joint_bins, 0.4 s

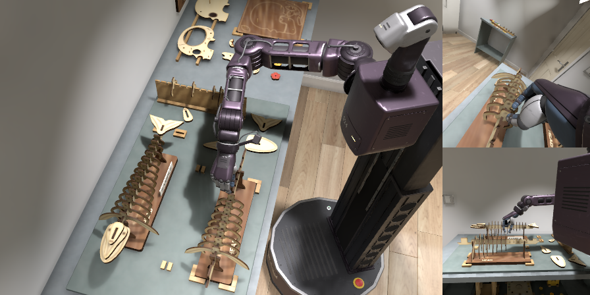R joints 80 34 -90 104 80 -45 17, 476 40 195, -12 14 -98, 54 84 6, 4, tips 13 27 105, 13 52 105, 6 36 62, -8 35 54, -18 33 49. Torso joints 739. Base. Camera 637 659 1289, -12 -57 -81, -98 21 0

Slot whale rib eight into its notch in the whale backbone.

128 181 132 169 106 126 164 14 128 128 128 128 128 128 128 128 128 128 127 129 128 128 128 128 128 128 128
